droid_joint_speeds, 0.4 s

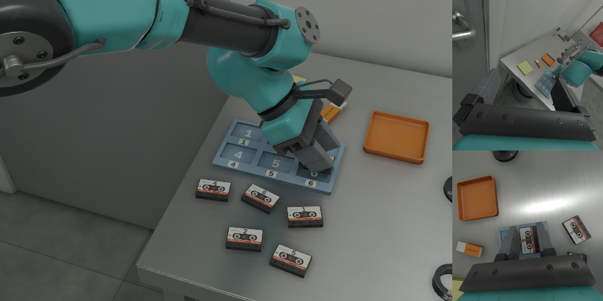R joints -17 65 65 107 -46 92, 797 -21 845, 57 -31 -76, -48 -88 0, 32. L joints -12 17 137 27 -47 161, 546 238 1045, 93 1 -36, 10 -97 23, 94. Camera 579 -582 1453, 9 69 -71, 99 -15 -2

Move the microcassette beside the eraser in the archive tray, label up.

[-0.07, 0.18, -0.35, 0.18, -0.11, -0.20, 0.71, 0.00, 0.00, 0.00, 0.00, 0.00, 0.00, 0.00]
